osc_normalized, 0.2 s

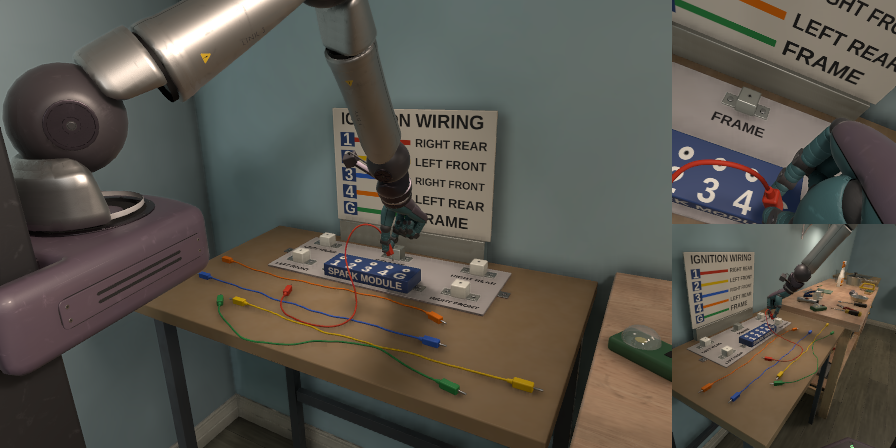R 629 -146 109, -2 26 -96, 96 -25 -9, 2, tips 15 33 124, 18 56 126, 6 45 62, -10 43 56, -22 42 50. Base. Camera -294 -489 503, 84 43 -33, 44 -90 -5

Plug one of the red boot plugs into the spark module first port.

[0.132, 0.203, 0.029, 0.195, -0.066, 0.076, 1.00, 0.001, 0.022, -0.012, 0.002, -0.020, -0.016, 0.000, 0.000, 0.000, 0.000, 0.000, 0.000, 0.000, 0.000, 0.000, 0.000, 0.000, 0.000]
